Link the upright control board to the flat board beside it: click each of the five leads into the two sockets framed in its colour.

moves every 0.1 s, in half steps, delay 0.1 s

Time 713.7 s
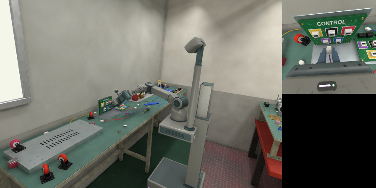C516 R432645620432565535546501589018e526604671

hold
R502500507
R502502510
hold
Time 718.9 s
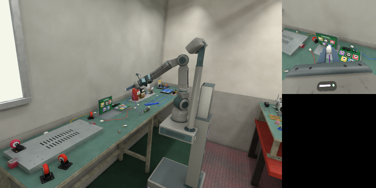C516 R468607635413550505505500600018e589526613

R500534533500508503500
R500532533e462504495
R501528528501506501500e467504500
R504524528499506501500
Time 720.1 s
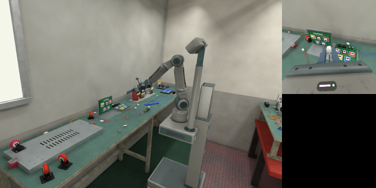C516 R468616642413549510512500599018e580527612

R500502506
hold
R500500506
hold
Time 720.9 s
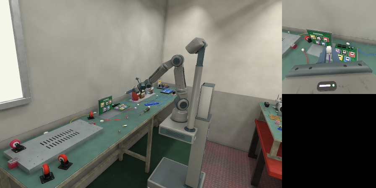C516 R468616643413549510512500599018e580527612

hold
hold
hold
hold
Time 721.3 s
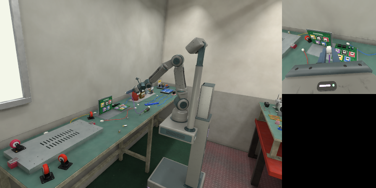C516 R468616643413549510512500599018e580527612

R497504503
R493508499500498497500
R483516489498494490500
R471526482498492482500
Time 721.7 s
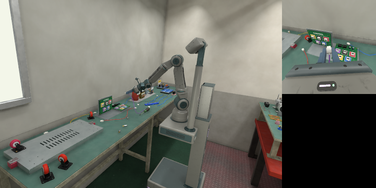C516 R466617641415551509510500600018e577528612

R456538471497490476500
R446548461497490473500
R437554456497496476500
R433554452498506479500
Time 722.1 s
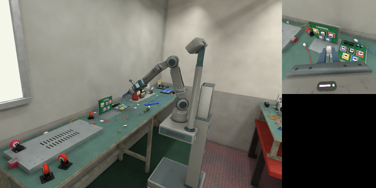C516 R456627634424565504505500600018e566531612

R427552450498520487500
R427546450498532493500
R440540453500534500500
R454532464502532504500
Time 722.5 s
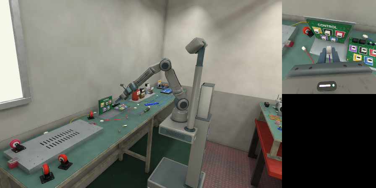C516 R442637623431571516523500597018e550539601

R462526471502530507500
R461540481502530507500
R458558483503528508500
R464564489503522506500
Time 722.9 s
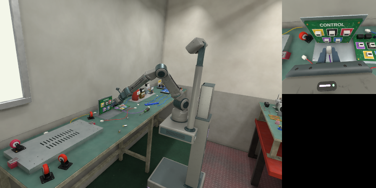C516 R433646617433567531543501590018e540552578

R472556498503512503500
R481538512
R486524512499502501500
R492510506
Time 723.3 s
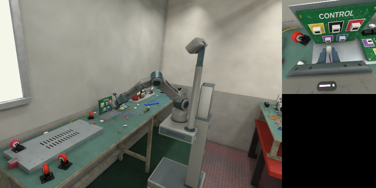C516 R428654618434566536548500588018e533562572

R497504503
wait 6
R501502501
hold
hold
hold
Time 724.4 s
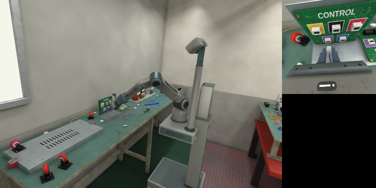C516 R428655618434566536548501588018e532563572

R499500501
R496500504
R490500508501500499500
R485502511
R485502511501500499500
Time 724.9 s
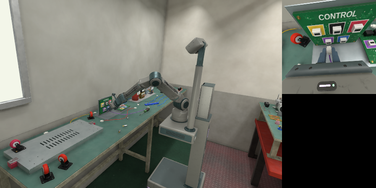C516 R425655619434566537548500588018e531563574

R485502511
R485500511
R484500512
R484500512
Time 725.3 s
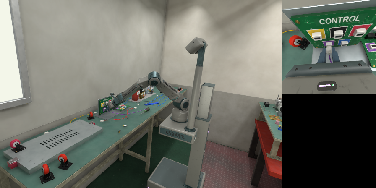C516 R423655620435567537548499588018e529563578

R481500512
R481500512
R482502514
hold
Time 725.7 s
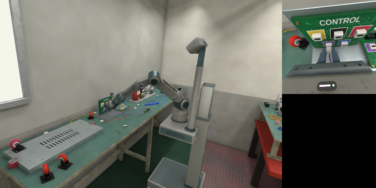C516 R423655620436568536548499588018e529562580

hold
hold
R481502512
R478502515
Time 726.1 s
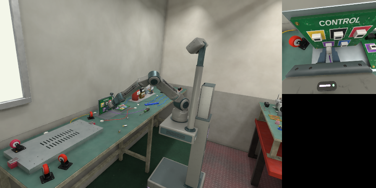C516 R423655620436568536548499588018e528562580

R475502515
R475502515
hold
R485502511
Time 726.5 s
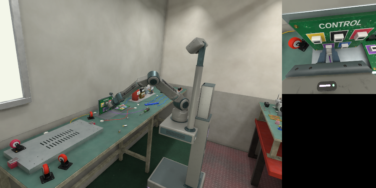C516 R421655621436567536548499588018e528563582

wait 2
R490502508
R497502503
R506502500
R510502498
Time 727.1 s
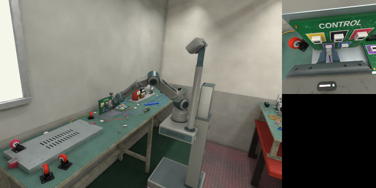C516 R421655621435567536548499588018e528563579

R511502497
hold
hold
R511502497
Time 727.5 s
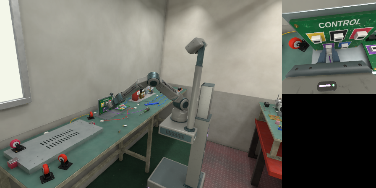C516 R421655621434566537548500588018e528564577

hold
hold
R511502497500500497510
hold
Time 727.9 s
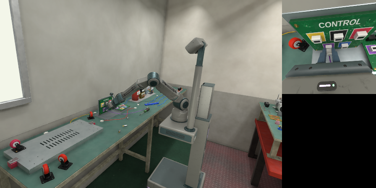C516 R421655621434565537548499588018e528564577

hold
R504500501
hold
hold
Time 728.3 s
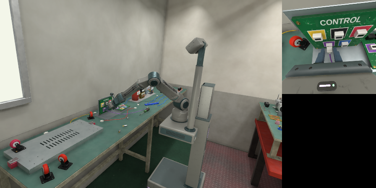C516 R422655620435566537548499588028e529563577

R501500501
hold
hold
R503500500
R507496498
